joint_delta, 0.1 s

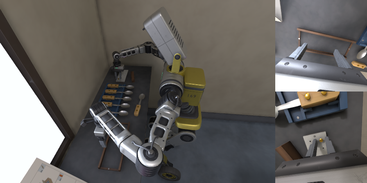R joints 84 46 -91 79 -86 81 -65, 518 -259 35, -2 13 -99, 99 12 0, 27. L joints 122 84 -116 119 -84 94 41, 344 370 122, 0 0 -100, 11 -99 0, 90. Torso joints 318. Base. Camera 68 722 792, 20 -72 -66, -97 -24 -3

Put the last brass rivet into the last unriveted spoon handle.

R500500500501500500501473 B500500500
